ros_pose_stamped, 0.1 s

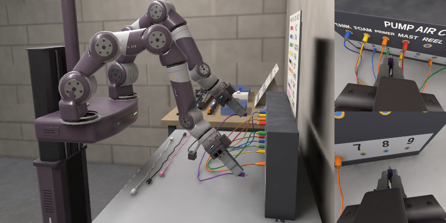R 563 -134 81, 69 -16 -70, -5 -98 18, 12. L 554 155 207, 68 18 -71, 9 -98 -17, 12. Base. Camera 641 -1209 510, -26 94 -21, 96 26 -3
right_pose: {position: {x: 0.5633, y: -0.1343, z: 0.0814}, orientation: {x: 0.923, y: 0.013, z: 0.374, w: 0.091}}
right_gripper: {position: 0.0125}
left_pose: {position: {x: 0.5542, y: 0.1547, z: 0.2071}, orientation: {x: -0.924, y: -0.011, z: -0.369, w: 0.094}}
left_gripper: {position: 0.0120}
base: {forward: 0.0000, left: 0.0000, turn_left: 0.000}

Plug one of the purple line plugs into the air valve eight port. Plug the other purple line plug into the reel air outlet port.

right_pose: {position: {x: 0.5826, y: -0.1398, z: 0.0663}, orientation: {x: 0.922, y: 0.036, z: 0.376, w: 0.085}}
right_gripper: {position: 0.0000}
left_pose: {position: {x: 0.5782, y: 0.1333, z: 0.2079}, orientation: {x: -0.924, y: 0.028, z: -0.373, w: 0.081}}
left_gripper: {position: 0.0000}
base: {forward: -0.0001, left: 0.0000, turn_left: 0.000}
